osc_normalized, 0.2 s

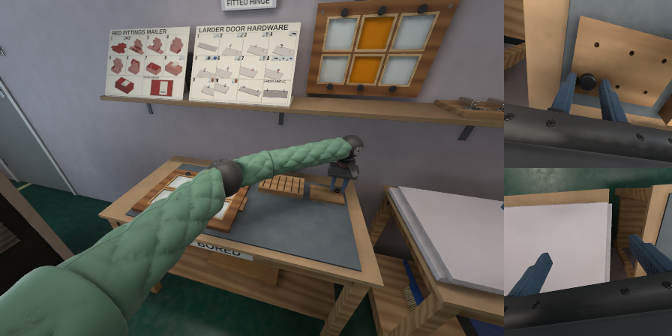R 485 -560 286, 0 0 -100, 0 100 0, 110. L 836 -305 38, 0 0 -100, 17 99 0, 34. Base. Head 6 32. Camera 149 2 564, 84 9 -54, 10 -99 -1

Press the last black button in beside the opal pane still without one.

[0.000, 0.000, 0.000, 0.000, 0.000, 0.000, -1.00, -0.001, 0.000, -0.005, 0.000, 0.000, 0.000, 0.39, 0.000, 0.000, 0.000, 0.000, 0.000]
